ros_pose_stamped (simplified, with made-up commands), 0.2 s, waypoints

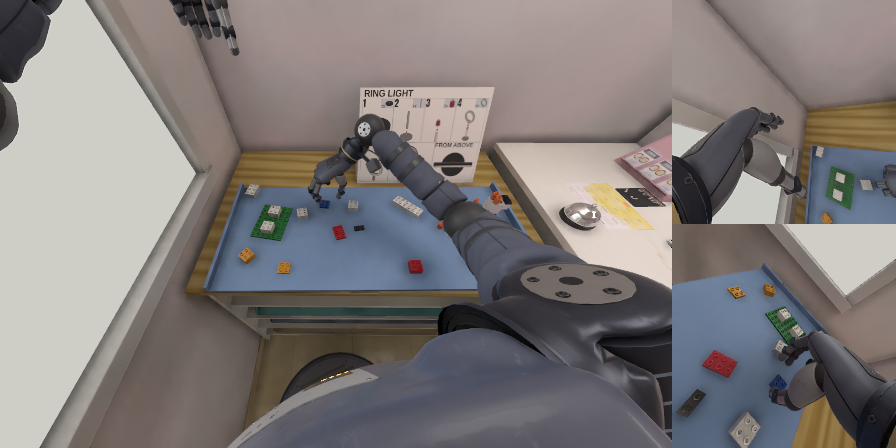R 559 -199 935, 1 2 -100, 18 98 2, 43, tips 15 17 124, 23 76 125, 7 76 125, -10 41 65, -21 39 59. L 649 -45 1311, 0 0 -100, -98 -18 0, 96, tips 15 12 123, 21 -106 124, 4 -106 125, -13 -107 122, -28 -104 102. Head -24 53. Camera 118 -30 1429, 55 -24 -80, -40 -92 0
right_pose: {position: {x: 0.5586, y: -0.1989, z: 0.9353}, orientation: {x: 0.091, y: 0.996, z: 0.010, w: 0.002}}
right_gripper: {position: 0.0433}
right_thumb: {thumb_x: 0.0150, thumb_y: 0.0173, thumb_z: 0.1242}
right_index: {index_x: 0.0234, index_y: 0.0758, index_z: 0.1251}
right_middle: {middle_x: 0.0067, middle_y: 0.0755, middle_z: 0.1249}
right_ring: {ring_x: -0.0098, ring_y: 0.0406, ring_z: 0.0653}
right_little: {little_x: -0.0211, little_y: 0.0389, little_z: 0.0590}
left_pose: {position: {x: 0.6492, y: -0.0451, z: 1.3111}, orientation: {x: -0.767, y: 0.641, z: -0.001, w: 0.000}}
left_gripper: {position: 0.0960}
left_thumb: {thumb_x: 0.0150, thumb_y: 0.0120, thumb_z: 0.1231}
left_index: {index_x: 0.0211, index_y: -0.1057, index_z: 0.1242}
left_middle: {middle_x: 0.0040, middle_y: -0.1062, middle_z: 0.1253}
left_ring: {ring_x: -0.0126, ring_y: -0.1069, ring_z: 0.1215}
left_little: {little_x: -0.0282, little_y: -0.1044, little_z: 0.1022}
head: {pan: -0.411, tilt: 0.928}

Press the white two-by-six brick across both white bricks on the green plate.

right_pose: {position: {x: 0.5402, y: -0.2490, z: 0.9331}, orientation: {x: 0.030, y: 1.000, z: 0.006, w: 0.000}}
right_gripper: {position: 0.0435}
right_thumb: {thumb_x: 0.0146, thumb_y: 0.0173, thumb_z: 0.1243}
right_index: {index_x: 0.0234, index_y: 0.0759, index_z: 0.1251}
right_ring: {ring_x: -0.0099, ring_y: 0.0406, ring_z: 0.0655}
right_little: {little_x: -0.0206, little_y: 0.0390, little_z: 0.0589}
left_pose: {position: {x: 0.6494, y: -0.0451, z: 1.3110}, orientation: {x: -0.767, y: 0.641, z: -0.001, w: 0.001}}
